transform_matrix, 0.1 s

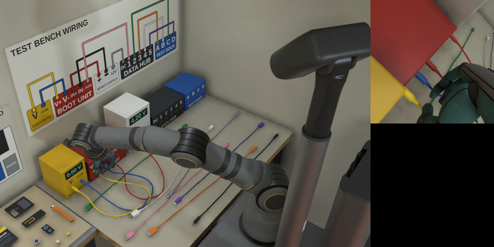R 559 162 53, 6 21 -98, 2 -98 -21, 4, tips 15 27 90, 15 52 92, 5 36 62. Base. Camera -225 784 995, 47 -64 -61, -80 -61 2
matrix: 0.998 0.018 0.056 0.559 0.006 -0.979 0.206 0.162 0.059 -0.205 -0.977 0.053; gripper: 0.004; thumb: 0.015 0.027 0.090; index: 0.015 0.052 0.092; middle: 0.005 0.036 0.062
base: 0.000 0.000 0.000

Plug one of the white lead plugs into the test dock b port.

matrix: 0.988 -0.134 0.081 0.526 -0.147 -0.973 0.179 0.115 0.055 -0.189 -0.980 0.076; index: 0.015 0.051 0.092; middle: 0.005 0.037 0.062
